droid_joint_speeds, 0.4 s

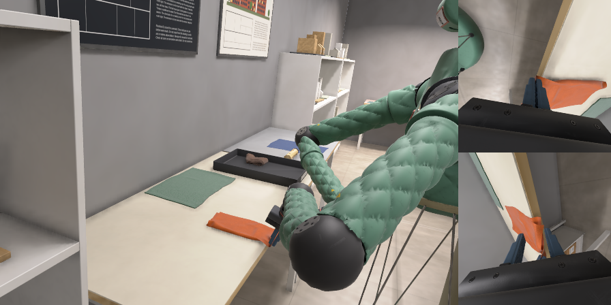R joints 62 15 -121 125 -8 -104 29, 476 95 28, 84 12 -52, -53 3 -85, 40. L joints 45 61 -86 135 -150 66 173, 499 197 20, 34 -17 -93, 94 5 33, 2. Torso joints 781. Base. Camera 246 1229 618, 38 -88 -28, -91 -42 8

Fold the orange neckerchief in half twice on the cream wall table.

[-0.18, -0.01, -0.02, -0.15, -0.48, -0.14, -0.17, 0.64, 0.00, 0.00, 0.00, 0.00, 0.00, 0.00, 0.00, 1.00, 0.000, 0.000, 0.000, 0.000]
